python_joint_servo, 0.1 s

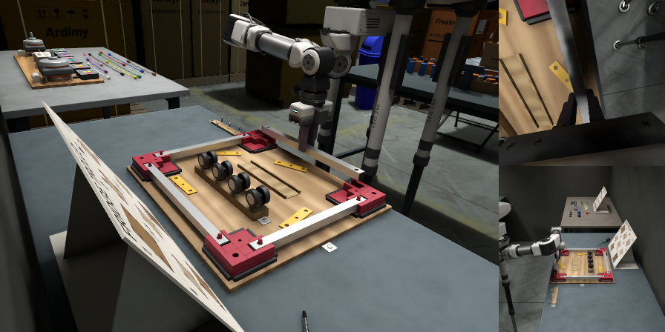R joints 11 105 -89 120 -77 84 4, 508 320 65, 0 0 -100, -97 -26 0, 19. Torso joints 560. Base. Camera 969 1047 420, -34 -83 -45, -93 36 5
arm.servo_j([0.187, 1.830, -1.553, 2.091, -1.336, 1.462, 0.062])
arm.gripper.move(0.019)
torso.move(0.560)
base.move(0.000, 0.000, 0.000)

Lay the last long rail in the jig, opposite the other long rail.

arm.servo_j([0.186, 1.825, -1.562, 2.092, -1.346, 1.455, 0.064])
arm.gripper.move(0.000)
